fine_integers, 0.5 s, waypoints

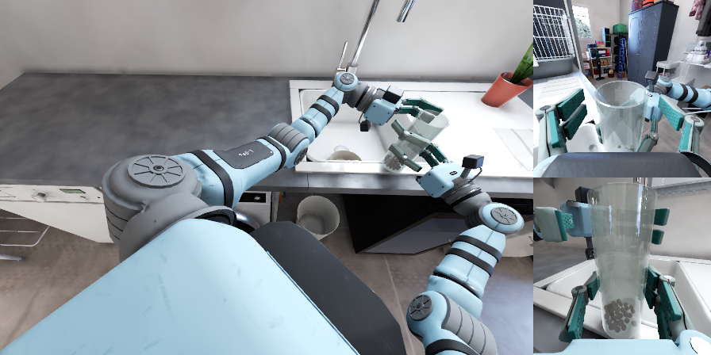R 592 45 998, 41 91 -6, 91 -41 0, 63. L 591 33 1068, 20 -97 -10, -98 -20 0, 110. Camera 69 51 1375, 38 40 -83, 73 -68 0
59165,4548,99751,-15630,-10081,-14767,6275,59138,3295,106821,14424,-11740,12971,10998

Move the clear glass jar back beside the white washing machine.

59135,4551,99806,-15628,-10077,-14785,5300,59166,3298,106866,14449,-11729,12988,7131
